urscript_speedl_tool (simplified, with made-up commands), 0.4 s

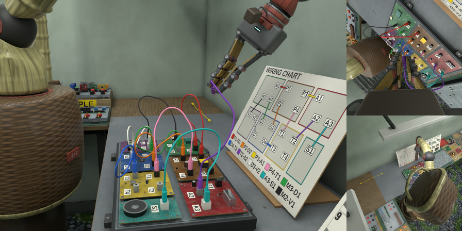R 114 104 688, -56 81 19, 60 55 -58, 10. Base. Camera 1160, 0 26 97, 100 -1 0

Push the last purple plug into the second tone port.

speedl(in_tool([-0.207, -0.004, 0.063, -0.09, -0.77, 0.86]), a=5)
rq_move(242)
set_base([0.000, 0.000, 0.000])
